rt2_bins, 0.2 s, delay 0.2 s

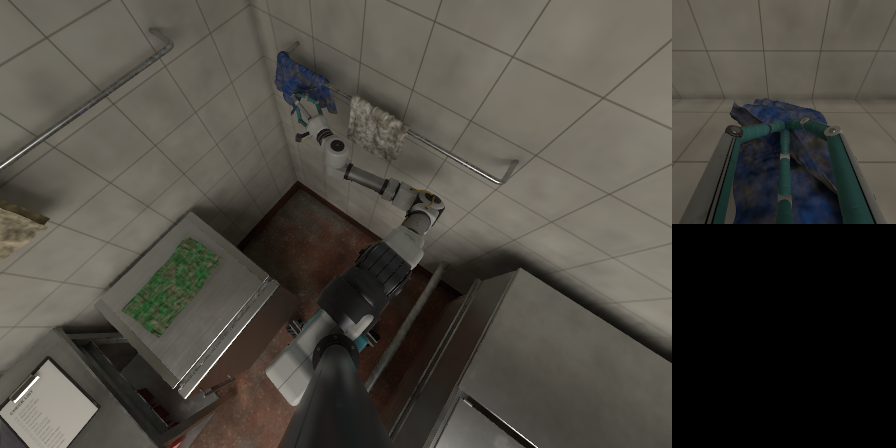R 678 -510 422, 97 -25 0, -12 -48 87, 1, tips 0 -5 201, 6 4 201, -6 5 201. Base. Camera 13 -51 1174, 25 -25 -93, -71 -70 0

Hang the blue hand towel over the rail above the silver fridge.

0 127 135 132 128 128 128 251 128 135 125 119 123 124 137 123 123 128 128 128
